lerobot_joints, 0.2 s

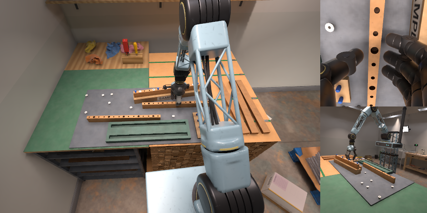R joints -6 46 -7 107 12 28 -6, 698 0 89, 0 0 -100, 100 -7 0, 32, tips 0 -29 176, 30 26 178, 0 26 178, -30 26 178. Torso joints 728. Camera 13 195 939, 60 -7 -80, -11 -99 0
{"j1.pos": -5.7, "j2.pos": 45.9, "j3.pos": -7.5, "j4.pos": 106.8, "j5.pos": 11.8, "j6.pos": 28.1, "j7.pos": -5.8, "grip.pos": 21, "thumb_x.pos": 0.0, "thumb_y.pos": -28.6, "thumb_z.pos": 176.1, "index_x.pos": 30.3, "index_y.pos": 26.3, "index_z.pos": 178.2, "middle_x.pos": 0.0, "middle_y.pos": 26.3, "middle_z.pos": 178.2, "ring_x.pos": -30.3, "ring_y.pos": 26.3, "ring_z.pos": 178.2, "t1.pos": 727.7}

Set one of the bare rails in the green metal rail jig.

{"j1.pos": -5.3, "j2.pos": 48.0, "j3.pos": -6.9, "j4.pos": 106.4, "j5.pos": 12.0, "j6.pos": 26.3, "j7.pos": -6.0, "grip.pos": 19, "thumb_x.pos": 0.0, "thumb_y.pos": -26.6, "thumb_z.pos": 176.1, "index_x.pos": 30.3, "index_y.pos": 24.3, "index_z.pos": 178.2, "middle_x.pos": 0.0, "middle_y.pos": 24.3, "middle_z.pos": 178.2, "ring_x.pos": -30.3, "ring_y.pos": 24.3, "ring_z.pos": 178.2, "t1.pos": 727.8}
